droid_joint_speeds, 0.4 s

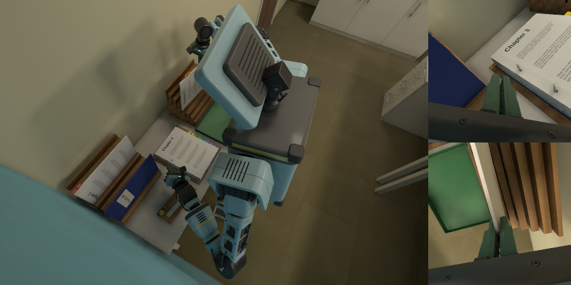R joints 92 61 -64 107 92 -106 -36, 436 -334 328, 1 4 -100, 99 -15 0, 4. L joints -10 39 -13 132 29 -31 140, 367 194 118, 74 -50 -44, -66 -49 -57, 4. Torso joints 498. Base. Camera 60 495 1126, 14 -46 -87, -92 -39 6

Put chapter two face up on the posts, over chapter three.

[-0.24, -0.23, 0.03, 0.20, 0.16, 0.46, 0.97, 1.00, 0.00, 0.00, 0.00, 0.00, 0.00, 0.00, 0.00, 0.94, 0.001, 0.000, 0.000, 0.000]
